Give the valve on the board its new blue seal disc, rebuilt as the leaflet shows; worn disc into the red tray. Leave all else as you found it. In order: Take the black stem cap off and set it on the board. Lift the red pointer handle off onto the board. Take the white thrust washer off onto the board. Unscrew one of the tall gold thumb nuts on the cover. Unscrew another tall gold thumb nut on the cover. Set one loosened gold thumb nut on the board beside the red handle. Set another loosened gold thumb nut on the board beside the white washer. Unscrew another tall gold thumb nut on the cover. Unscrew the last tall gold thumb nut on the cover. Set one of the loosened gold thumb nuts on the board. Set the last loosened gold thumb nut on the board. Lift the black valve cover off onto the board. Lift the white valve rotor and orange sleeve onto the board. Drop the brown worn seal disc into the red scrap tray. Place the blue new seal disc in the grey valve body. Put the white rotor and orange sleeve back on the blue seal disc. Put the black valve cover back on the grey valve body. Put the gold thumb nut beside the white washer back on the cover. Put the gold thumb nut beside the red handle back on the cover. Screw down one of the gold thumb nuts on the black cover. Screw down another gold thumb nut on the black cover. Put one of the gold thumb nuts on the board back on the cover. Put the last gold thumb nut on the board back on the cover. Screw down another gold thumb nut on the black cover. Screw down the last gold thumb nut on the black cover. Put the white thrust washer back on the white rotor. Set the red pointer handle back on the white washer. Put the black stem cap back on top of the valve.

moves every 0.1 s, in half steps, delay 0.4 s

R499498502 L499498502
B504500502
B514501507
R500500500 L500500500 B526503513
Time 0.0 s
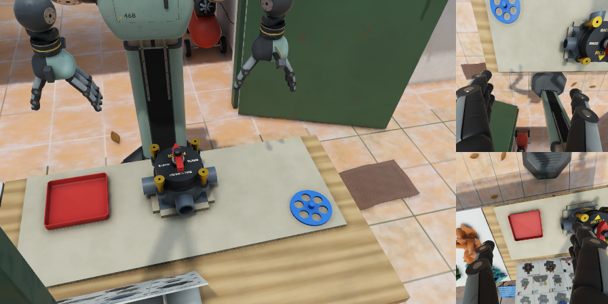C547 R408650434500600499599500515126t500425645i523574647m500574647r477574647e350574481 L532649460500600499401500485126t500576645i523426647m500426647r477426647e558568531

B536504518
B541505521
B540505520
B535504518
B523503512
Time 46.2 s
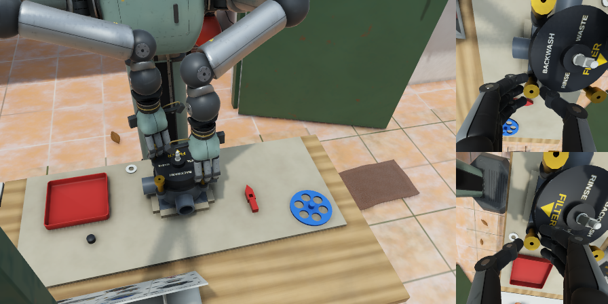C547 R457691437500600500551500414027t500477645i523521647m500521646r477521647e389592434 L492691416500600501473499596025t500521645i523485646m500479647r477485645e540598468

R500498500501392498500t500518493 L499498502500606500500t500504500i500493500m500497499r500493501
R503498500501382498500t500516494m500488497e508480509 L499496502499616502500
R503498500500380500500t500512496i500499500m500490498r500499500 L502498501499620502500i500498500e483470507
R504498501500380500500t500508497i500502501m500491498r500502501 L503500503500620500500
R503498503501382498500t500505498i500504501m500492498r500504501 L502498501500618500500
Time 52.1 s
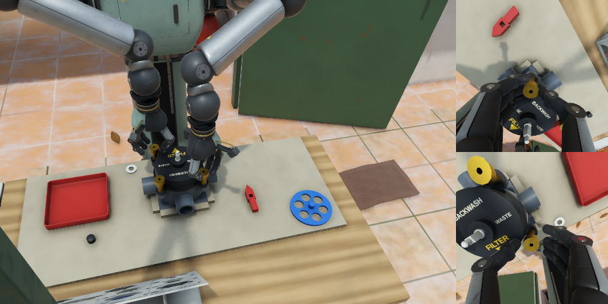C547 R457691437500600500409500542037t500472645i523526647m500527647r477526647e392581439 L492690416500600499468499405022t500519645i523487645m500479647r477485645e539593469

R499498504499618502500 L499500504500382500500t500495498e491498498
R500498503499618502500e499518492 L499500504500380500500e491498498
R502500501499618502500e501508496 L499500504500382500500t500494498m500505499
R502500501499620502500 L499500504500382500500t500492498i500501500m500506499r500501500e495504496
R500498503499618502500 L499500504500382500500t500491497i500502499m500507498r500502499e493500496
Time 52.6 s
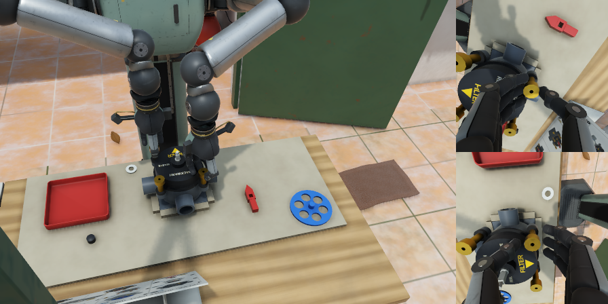C547 R457691437500600500488500599037t500472645i523526647m500527647r477526647e390586437 L492690416500600499564499423022t500520645i523485646m500480646r477483646e540596468

R499498502498620499500 L497498503500380500500e493500496
R497498503498618499500 L497500503500382500500t500492498m500508498e491498498
R497500503500618500500e500514494 L499500502500382500500t500493498e494502498
R499498502499620502500e503506497 L499498502498380499500e495504496
R502498501499620502500e504504498 L499500502498380499500t500494498m500507498e498508496
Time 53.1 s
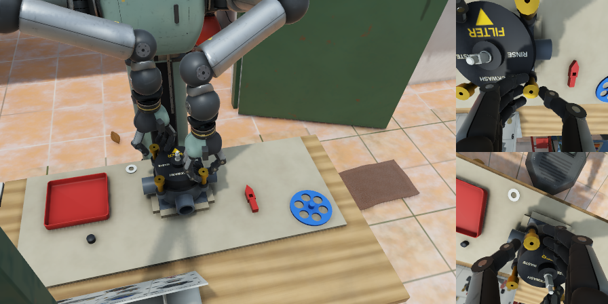C547 R457691437500600500590500544037t500472645i523526647m500527647r477526647e389591435 L492690416500600500594500534021t500519644i523487645m500480646r477485645e540596468

R500500503499618502500e502494501 L497500500500382500500i500499500r500499500
R499500502500600500500 L500500500500400500500e500506497
R499498502498578499500 L500500500498420499500i500499501r500499501
R499498502498546499500 L499500502498454499500t500493498e497504497
Li500501500r500501500
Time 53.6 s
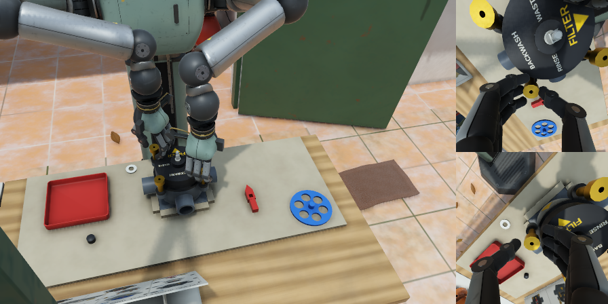C547 R457691437499600500580501439037t500472645i523526647m500527647r477526647e389592434 L492690416500600501511499599021t500519645i523487645m500480646r477485645e540597468

hold
L500500500500500500500t500494499m500506499
Lt500495498i500499500r500499500
Rt500501500i500498500m500499500r500498500 Lt500496499
Rt500505500i500495500m500495500r500495500 Lt500498499i500499500m500502499r500499500
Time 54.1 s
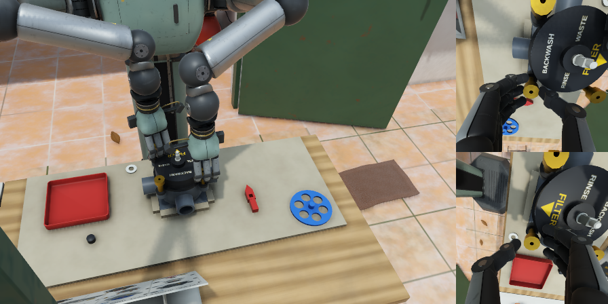C547 R457691437500600500551500414037t500472645i523526647m500527647r477526647e388593434 L492690416500600501473499596021t500519645i523487645m500480646r477485645e540597468

Ri500494500r500495500 Lt500500499i500501500m500500499r500501500
Rt500505500i500494500m500495500r500495500 Lt500501500i500500499m500499500r500500499
R499500502t500505500i500495500m500495500r500495500 Li500499500m500499500r500499500
Rt500501500i500499500m500499500r500499500 Lt500501500i500498500m500498500r500498500
R500498503500498500500t500510496i500495498m500495498r500495498 L500498503500502500500t500502500i500497501m500497500r500497501
R500498503500478500500t500519493i500491497m500490497r500491497e506492502 L500498503500522500500t500506500i500492501m500494500r500493501
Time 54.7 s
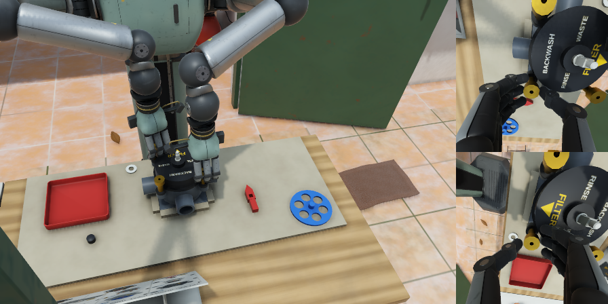C547 R457691437500600500551500414028t500476645i523521647m500522647r477521647e388593434 L492690416500600501473499596024t500521645i523486645m500479646r477484645e540597468

R499498502500452500500t500522491i500489496m500488496r500489496 L502498501499550502500t500507500i500490501r500492501
R500498500500422500500t500519492 L500498503499580502500i500491501r500493501e490484502
R501498498500396500500t500516494i500495499m500486496r500495499e509482508 L500498503500604500500t500503500m500499500
R503498500500384500500t500512495i500499500m500488497r500500501 L500498503500614500500
R503498500501380498500t500509497i500502502m500490498r500502502e509480508 L502498501500618500500r500498500e480472504
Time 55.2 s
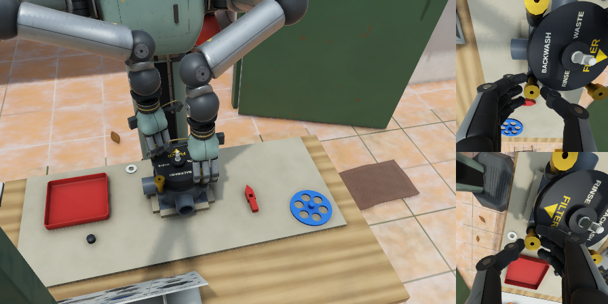C547 R457691437500600500561500421021t500481644i523513645m500520646r477514645e389592434 L492690416500600501485499599031t500524645i523481646m500475646r477480646e539596468

R502498501503378500500t500506498i500504502m500491498r500504502 L502500501502620501500i500499500
R503498503500378500500t500504499i500505502m500492498r500504501 L500498503502620501500r500499500e476472506
R503498503500380500500t500502499i500504501m500493498r500504501e512478511 L500498503500618500500
R500498503500382500500t500501500i500504501m500494499r500504501 L500496503500618500500
R500500503500380500500t500501500m500495499e512480511 L500498503499620502500
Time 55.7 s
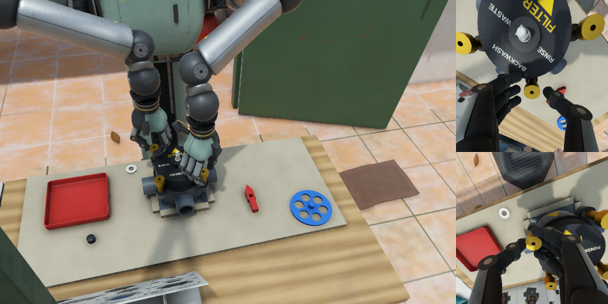C547 R456691437500600500600500508021t500482644i523509644m500522647r477510644e390588436 L492690416501600500575499566037t500528645i523474646m500473646r477474646e537590469

R500500503503382500500m500493498 L500498503499618502500
R499498502503380500500t500503499e511480512 L502498501500618500500e471474506
R499498502500380500500 L499498502500618500500
R497498503500382500500 L499498502500618500500e480486504
R497500503500384500500t500504499i500499500 L500498503500616500500e489496501
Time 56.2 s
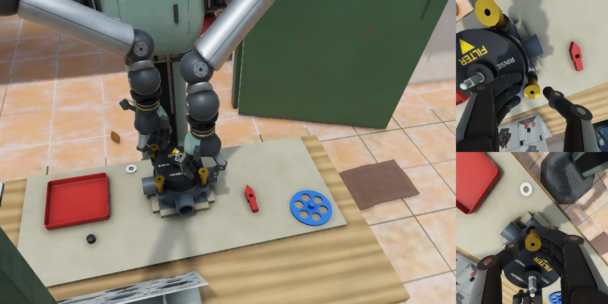C547 R457691437500600500525500597022t500480645i523514646m500520647r477515646e392581440 L492690416500600499587500452037t500528645i523474646m500473646r477474646e530580472

R499500502501386498500t500505499r500499500 L500498503500614500500e496500499
R499498502501388498500t500506499 L500498503500610500500e500504497
R497500503500386500500t500506498e518480516 L499498502500612500500e497504497
R497500503500384500500 L499498502500614500500e494502498
R497500503502388501500t500504499i500501500m500496499r500501500 L500498503500612500500e497502497
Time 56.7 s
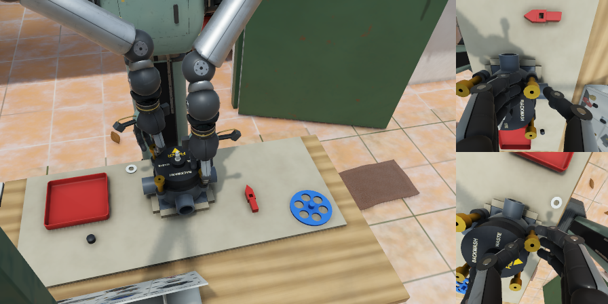C547 R457691437500600500426500567022t500480645i523514646m500520646r477515646e395575443 L492690416500600499497499400037t500528645i523474646m500473646r477474646e526576474

R497500503502388501500e509494505 L499498502500612500500e497502497
R496500502501388498500t500504499 L499498502502612501500e497504497
R495500503501386498500e498506496 L499498502500614500500e498506496
R495500503500386500500t500505498e497510492 L497498503500614500500e498504496
R496500502502386501500t500506498i500499500r500499500 L497498503500612500500e491500498
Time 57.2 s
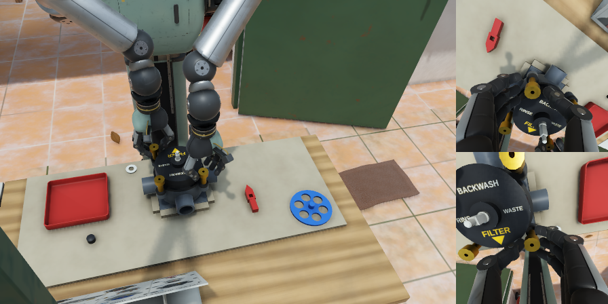C547 R457691437500600500405500467022t500479645i523514646m500519646r477515646e399570447 L492690416500600500412500453037t500528645i523474646m500473646r477474646e525576474

R496500502502394501500t500507498m500496499 L499498502500606500500
R496500502500410500500 L500498503500592500500e497504497
R496498502500436500500 L499498502500564500500e515516492
R496500499500466500500t500506498 L499500502500534500500
Rt500504499
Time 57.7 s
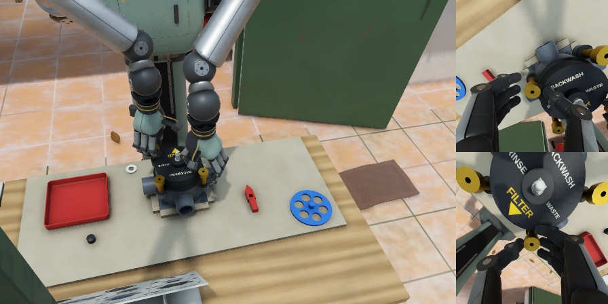C547 R457691437500600500482500402022t500479645i523514646m500519646r477515646e400569448 L492690416500600500415500553037t500528645i523474646m500473646r477474646e523575474

Rt500503499i500501500m500496499r500501500
hold
Rt500503499
Lt500499500
R497498500500500500500t500502500m500498500 Lt500496500i500504500m500504500r500504500
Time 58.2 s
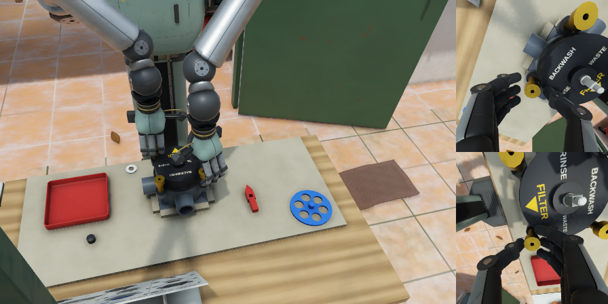C547 R457691437500600500512500401022t500480645i523514646m500520647r477514646e401568449 L492690416500600500435500576037t500528645i523474646m500473646r477474646e525576473

Rt500501500m500501500 Lt500495500i500505500m500505500r500505500
Rt500499500 Lt500495500
Ri500501500m500501500r500501500 L497498500500498500500t500495500i500505500m500505500r500505500
Rt500499500i500502500m500501500r500502500 Lt500495500i500505500m500505500r500505500
R502500501500502500500t500498500i500503500m500503500r500503500 Lt500499500
R502500501500520500500t500494499i500507500m500506500r500507500 L500500503500482500500t500493497i500502499m500503499r500502499
R500498503500546500500t500492500i500510501m500506500r500509501 L500500503500454500500t500483493i500506497m500508497r500506497e525526490
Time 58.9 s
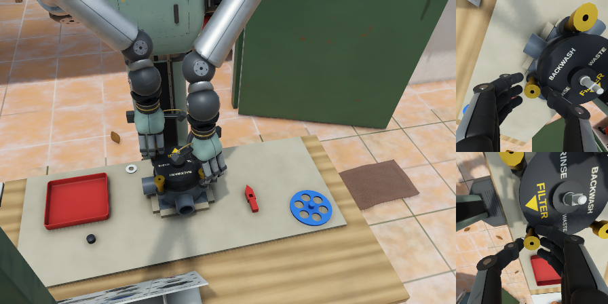C547 R457691437500600500512500401025t500478645i523514646m500520647r477515646e401568449 L492690416500600500435500576029t500524645i523478646m500477646r477478646e525576473

R500498503499578502500t500495500m500504500e479528476 L500500503500424500500t500478490i500508496m500511496r500508496e547548483
R500500503497602500500t500498500m500501500 L502500501500398500500t500482493i500506498r500507498
R502500501497614500500 L503498500500386500500i500505499m500514495r500505499
R500498503499620502500r500502500 L504498501498380499500t500485494i500502500r500502500
R502498504500618500500i500501500r500501500 L505498504498382499500t500487495m500514496
